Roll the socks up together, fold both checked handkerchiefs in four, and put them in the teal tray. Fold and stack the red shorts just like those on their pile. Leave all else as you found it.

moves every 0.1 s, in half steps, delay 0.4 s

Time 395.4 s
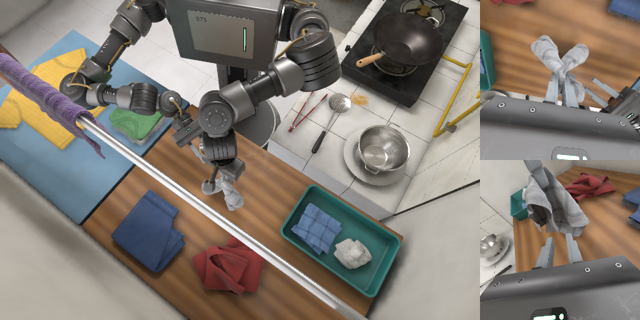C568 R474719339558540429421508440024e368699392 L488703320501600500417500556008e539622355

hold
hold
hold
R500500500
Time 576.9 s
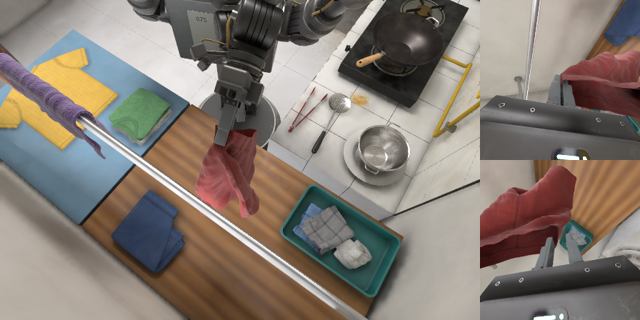C568 R500662343510569429507571570024e437595409 L490620306469550419518587546002e567592387

R502506494
R501510490
R502516484
R504520478
R503524474
R504526472
R503526474
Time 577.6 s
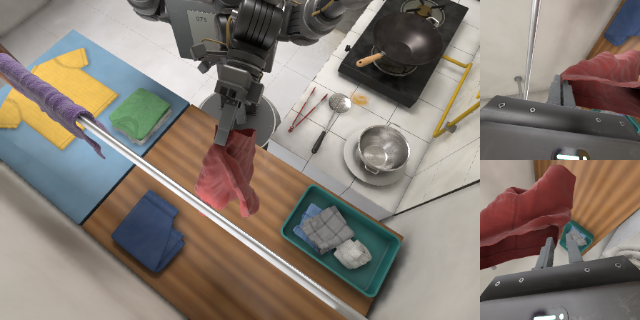C568 R500664341510569429507571570024e438596407 L490620306469550419518587546002e567592387

R503524476
R502518480500498500500
R502514486
R502508492
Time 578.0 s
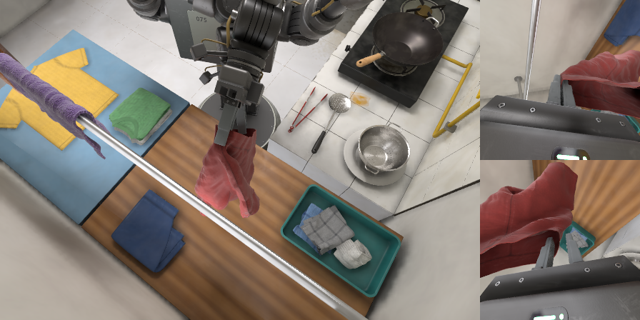C568 R501669336510570429507571570024e439600403 L490620306469550419518587546002e567592387

R501504496
hold
hold
hold
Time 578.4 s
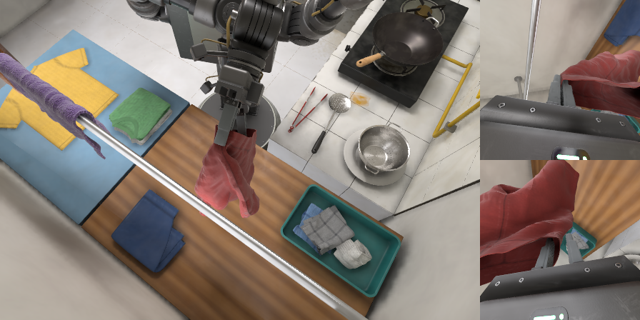C568 R501672333511570429507571570024e440602401 L490620306469550419518587546002e567592387

R500498500500500500476
hold
R499500502
R499500502
Re503496505
hold
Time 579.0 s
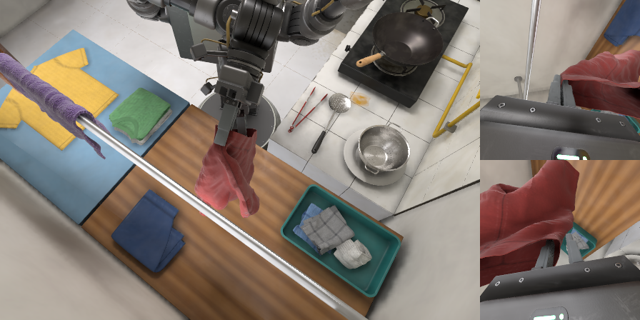C568 R502672333511570429507571570024e440603400 L490620306469550419518587546002e567592387

hold
hold
hold
hold
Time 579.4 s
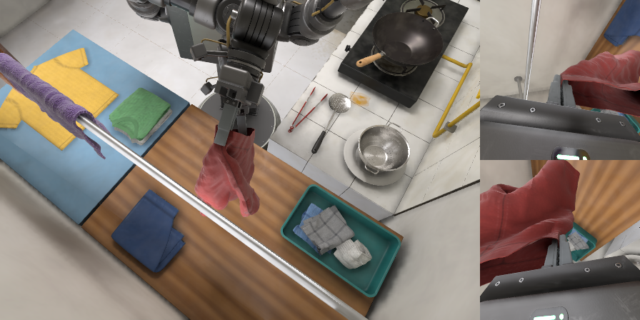C568 R502672333511570429507571570002e440602401 L490620306469550419518587546002e567592387

hold
hold
hold
hold
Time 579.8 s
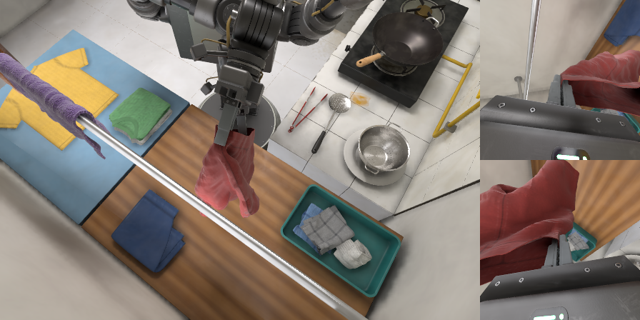C568 R502672333511570429507571570002e440602401 L490620306469550419518587546002e567592387

R498500499
R494498500499500502500 L501500498501498502500
R488496499501498504500 L502502494505496505500
R480492498501494511500 L503504490506494508500
R468488497501490517500 L504506487509492513500
R457486496502488521500 L505508481513488518500
R449484496505486526500 L507510475517486521500
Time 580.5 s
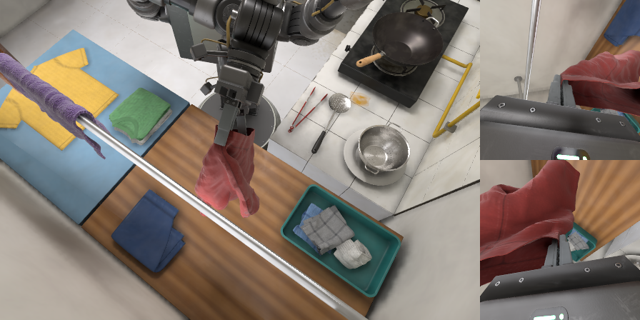C568 R501672333510569429506571570002e440602401 L490620306469550419517587547002e567592387

R445482495504486528500 L506512471518484524500
R443480494504484530500 L506512471518484526500
R443480494504484530500e483480522 L506512473518482526500
R445480495504484530500 L505510474520484526500
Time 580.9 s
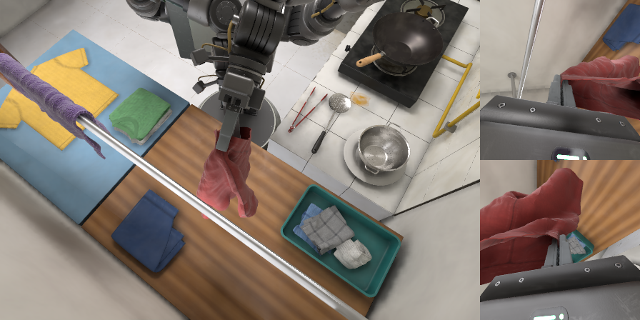C568 R496670332508571430496570571002e437600402 L491621303470552420507585553002e567593384

R445478495504484530500 L503512474520484526500
R446478493504484530500 L503514474520484526500
R445476489504484530500 L503518476518482526500
R448474487504484530500 L502518478518482526500
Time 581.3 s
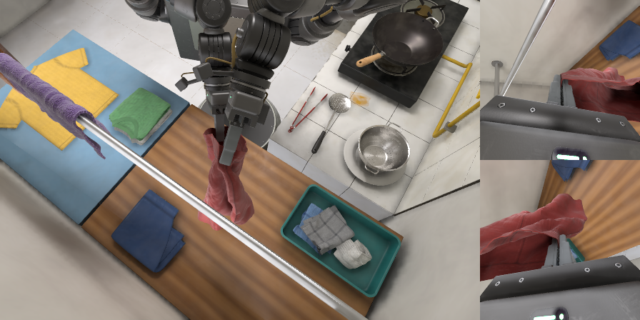C568 R485667331500574433475565571002e432597405 L492624297469557424487577563002e566596380

R448474487504484530500 L504518480518484526500
R450472486503484532500 L501518482520484526500
R449470483501484532500 L501520482520484526500
R451470482504482530500e503488519 L499522483520484526500
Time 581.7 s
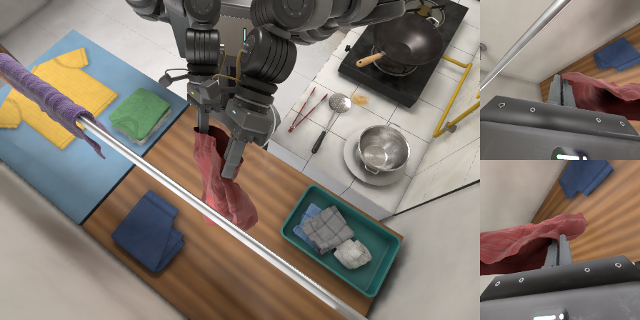C568 R473662329492575435452555569002e429594410 L493627292467562429465562570002e565601374

R452470480504484530500e504490516 L498526485520484524500
R454470481504484530500e500496506 L495526488520484526500
R456470479502484530500e493502496 L495528488518482526500
R455470477502484530500e488506490 L495528488518482526500
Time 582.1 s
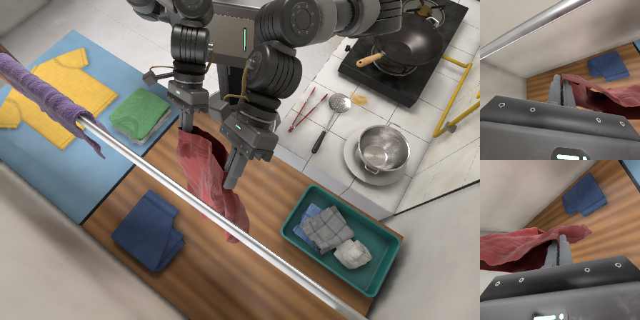C568 R463656326483574435435541564002e429592413 L493631288463565433447545572002e565605370

R455470477504484530500e491508489 L495528488518484524500
R458472478504484528500 L494528490518486524500
R464474479503486526500 L494524492517486521500
R471478485500490521500 L495520495513488518500
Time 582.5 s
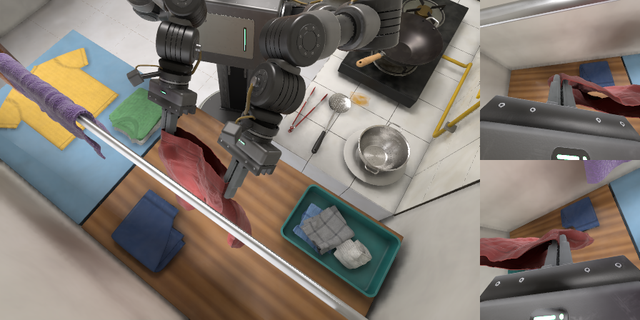C568 R455651323477572435423527557002e429591413 L492636286460566437435527571002e566608366

R478484490499492516500 L497514497509492513500
R487488494 L498508499506496508500
R493494496501498504500 L498504499
L500500500
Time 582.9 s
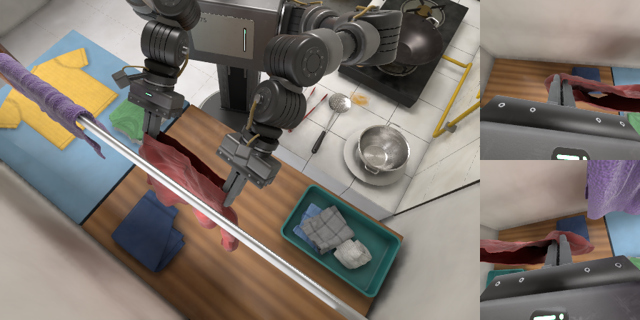C568 R446645318470569434413508548002e428592412 L491642283455567441424506565002e567614362

hold
hold
hold
hold
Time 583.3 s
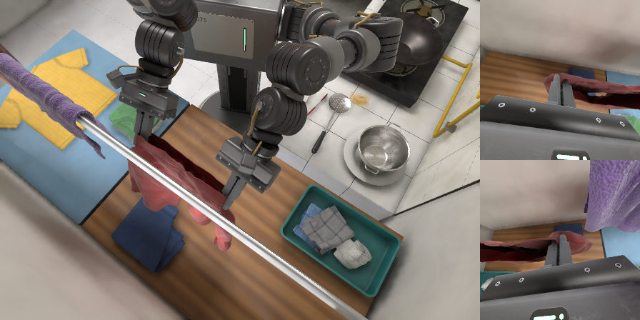C568 R443643316468567433411503546002e429592412 L491643283454567442422500563002e568615361

hold
hold
hold
hold
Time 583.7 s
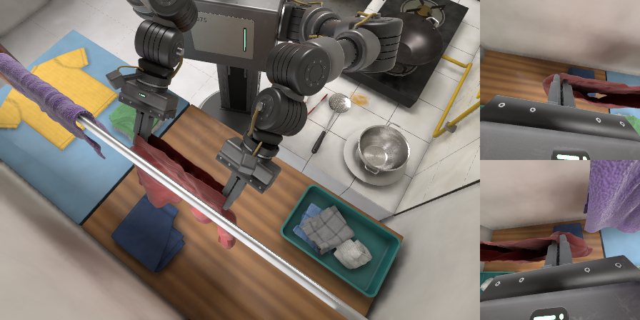C568 R443643316468567433411503546002e429592412 L491643283454567442422500563002e568615361

hold
hold
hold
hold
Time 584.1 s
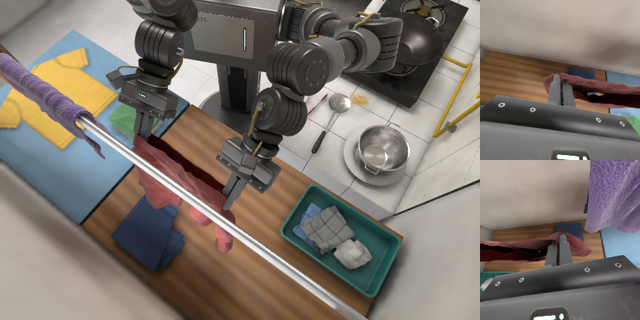C568 R443643316468567433411503546002e429592412 L491643283454567442422500563002e568615361

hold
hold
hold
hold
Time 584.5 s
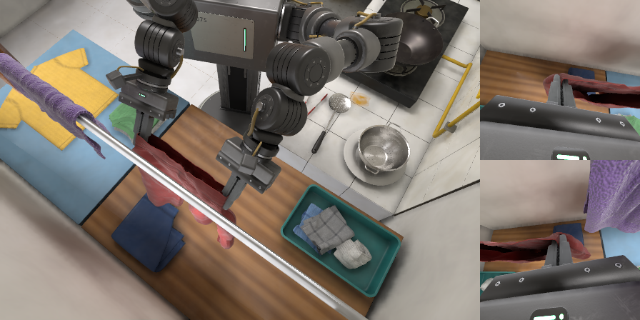C568 R443643316468567433411503546002e429592412 L491643283454567442422500563002e568615361

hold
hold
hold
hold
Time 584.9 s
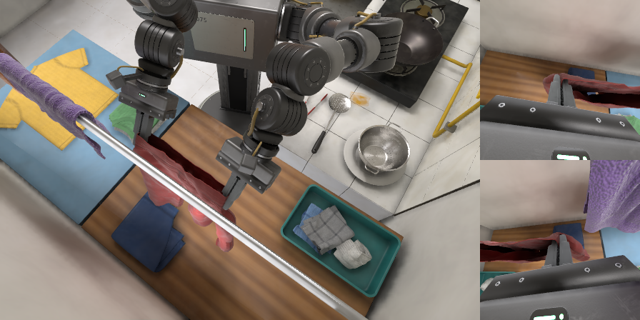C568 R443643316468567433411503546002e429592412 L491643283454567442422500563002e568615361

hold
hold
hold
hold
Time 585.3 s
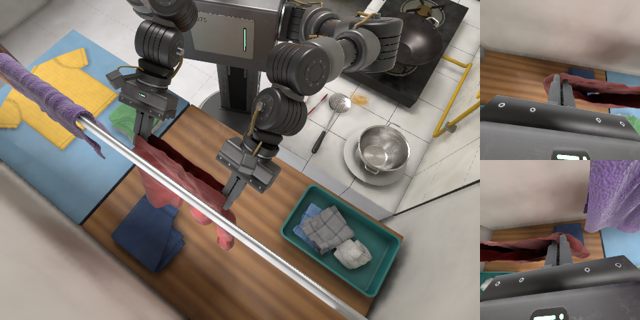C568 R443643316468567433411503546002e429592412 L491643283454567442422500563002e568615361

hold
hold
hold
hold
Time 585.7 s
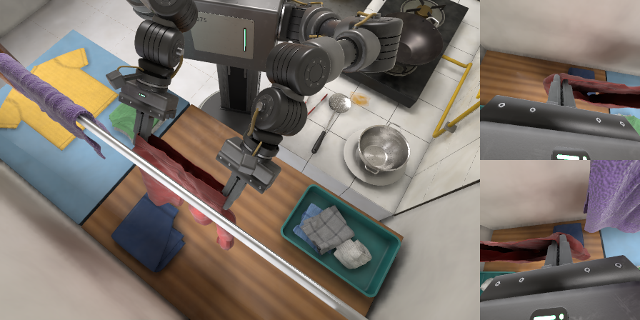C568 R443643316468567433411503546002e429592412 L491643283454567442422500563002e568615361

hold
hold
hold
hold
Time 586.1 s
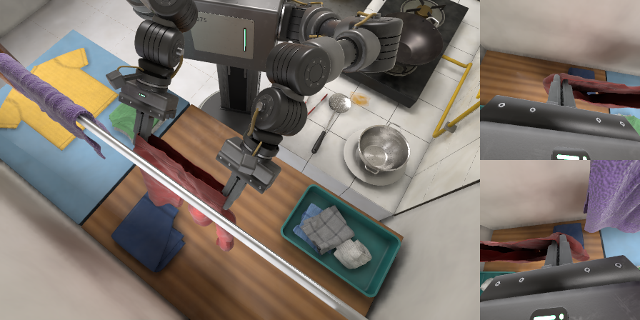C568 R443643316468567433411503546002e429592412 L491643283454567442422500563002e568615361

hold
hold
R499500502 L500502500
R500504500 L498504499
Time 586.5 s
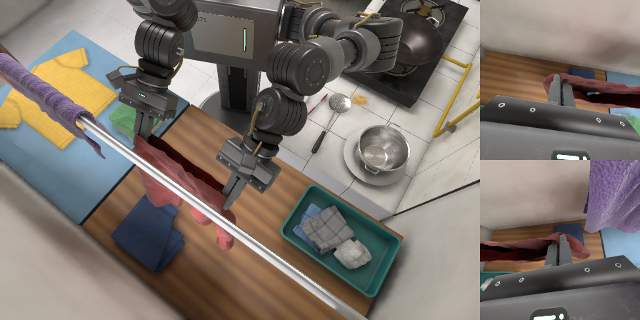C568 R443643316468567433411503546002e429592412 L491643283454567442422500563002e568615361

R497512497 L497512497
R495520495 L495520495499498502500
R491530493499498502500 L494530490
R492536491 L495538488
R495542496 L496542493e507516490
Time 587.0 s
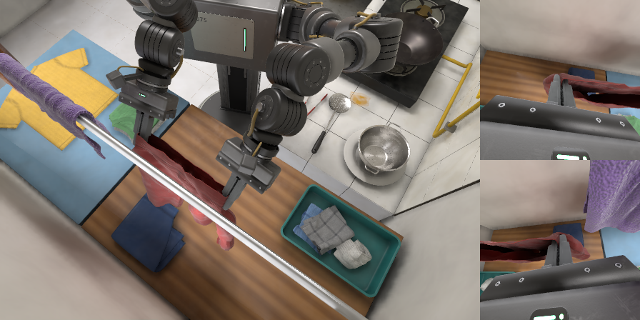C568 R443644316468567433411503546002e428592412 L491644283454567442422500563002e568616360

R499542502 L500544500
R509540513502498501500 L509540511
R516538523 L516538523
R523536536 L526536534
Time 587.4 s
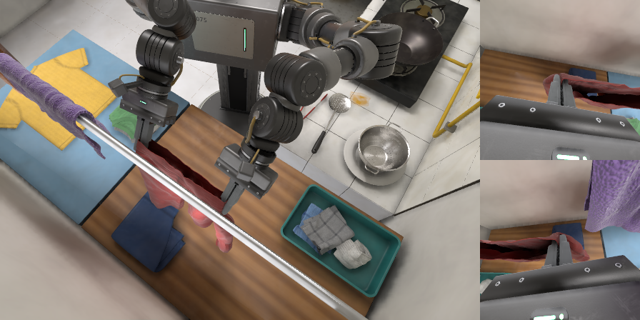C568 R442649315468567433411503545002e427593410 L490649281454567442422500562002e568619359

R529534544502500499500 L532534542502500499500
R534532549 L534532547
R535532552503500497500e518494511 L535530552502502499500
R536534550503500497500 L533534551502502499500
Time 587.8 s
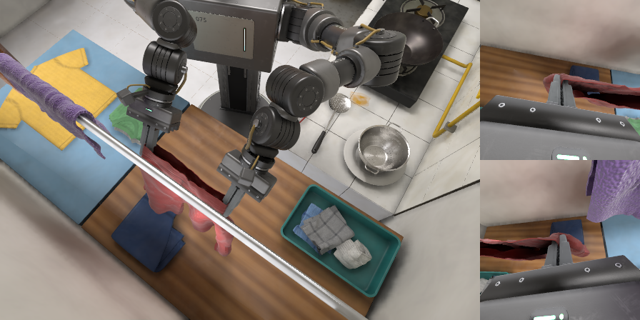C568 R444658317468567433411502545002e426595407 L491658283454567442422500562002e575623358

R536538550505498497500 L534538549504502499500
R533544547507498496500 L533544547505502497500
R531548546508498494500 L533548547507502496500
R531552544508498494500 L531552544507502496500e536514512
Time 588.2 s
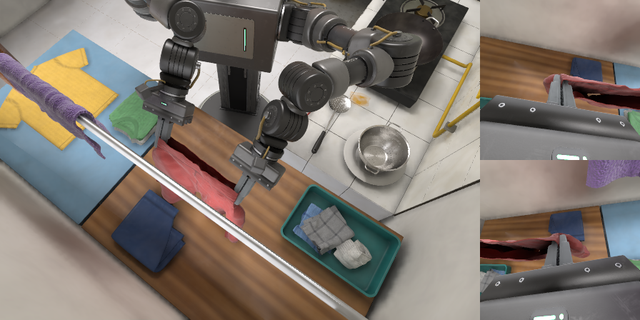C568 R450665327469568434411503545002e429594409 L498665292454568443422500562002e586626360

R533554547508498494500 L531552544507502496500
R533556545510498494500 L531554546507502498500
R531554544510498493500 L533554547507502496500
R531554544509498492500e513510489 L531554544507502496500
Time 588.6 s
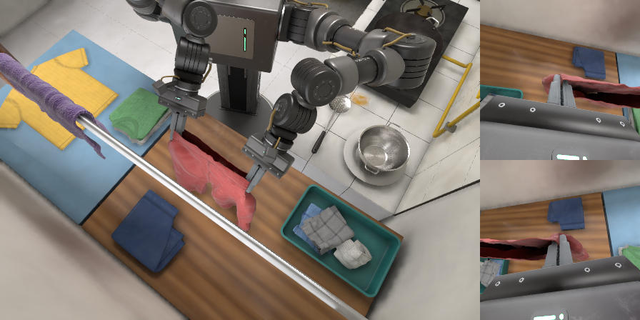C568 R457673336472572436410504544002e431595408 L504673302454570445423499563002e594629362

R531554544509498492500e518510488 L529554544507504496500
R529554544510498493500e518514487 L529556544509504496500
R531554544510496493500 L531556544509502496500
R532556542511496491500 L529556544510502494500
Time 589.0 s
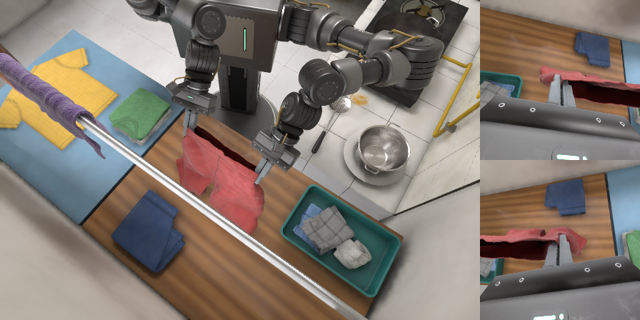C568 R463683343476576440410505543002e433597406 L510683309455573449423498564002e599632364

R530558542513496491500 L527556543510504494500
R528558541513498489500 L528558541510504494500
R530556542513498489500 L530558542510504494500
R530556542513496489500 L530558542510504494500e522522510
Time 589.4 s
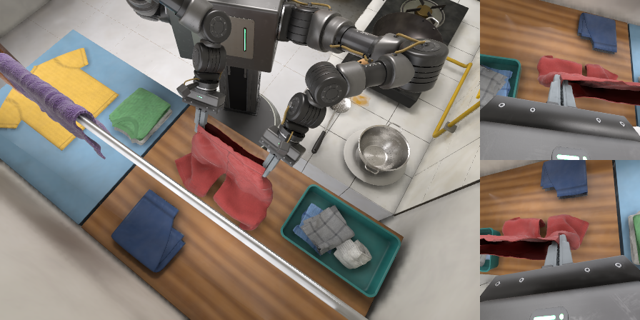C568 R469694352481581444410508542002e436599403 L516694318456577453424497565002e605637365

R530556542511496491500 L530556542510504494500e520520510
R528556541511496491500 L526554541510504494500
R526556539511498491500 L524554540510502494500
R524554534511498491500 L523554536509502496500
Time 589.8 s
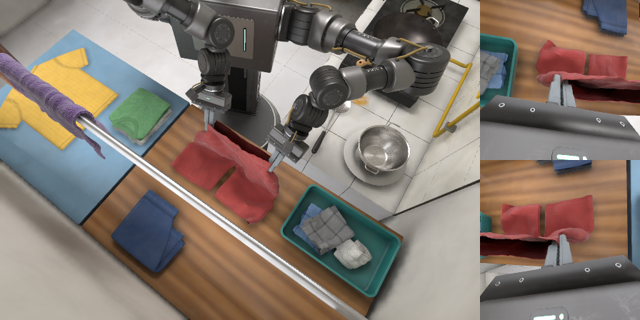C568 R476706361488587452410511542002e439606397 L522706327459582460426495567002e611644367

R522552533510498493500e514532479 L524554532509502496500
R522552531510496493500e516532480 L522552531509504496500
R521550529509496492500e515536477 L520548531507504496500
R520546526509498492500e507546469 L517546528505502497500
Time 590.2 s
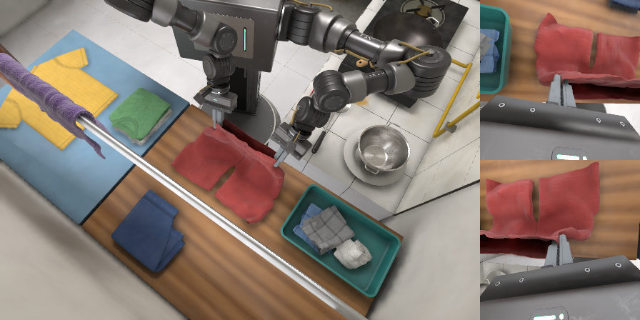C568 R481717368495591458410514541002e442612391 L527717335461586466427494568002e614648368

R516544525506498493500e502554465 L516546525505502497500
R513538520505498495500e504550472 L513540518505502497500
R512534518 L512534516
R509526513502500499500 L509526513502500499500
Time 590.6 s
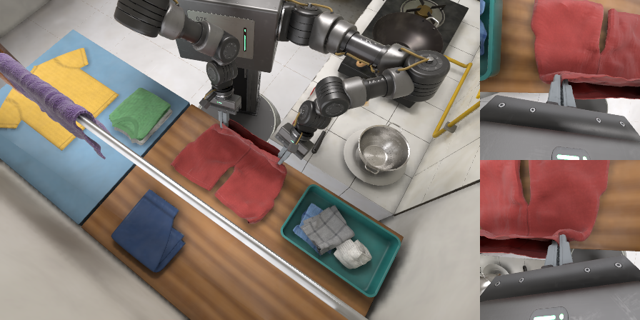C568 R485726373499593463410515540002e444617388 L531726340462588471428492569002e616653369

R506520510 L507518510
R503512505 L502510507
R501506502501498498500 L501506502
hold
